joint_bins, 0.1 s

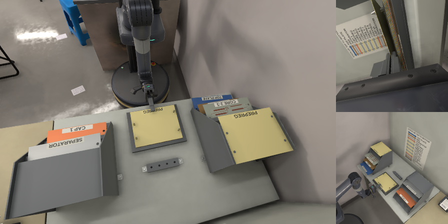R joints 1 76 94 -1 -76 90, 655 -1 42, 100 1 -7, -7 0 -100, 2. Torso joints 524. Base. Camera 1041 -71 798, -42 17 -89, 22 97 8

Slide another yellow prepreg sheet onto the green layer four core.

128 128 128 128 128 128 35 128 128 128 128
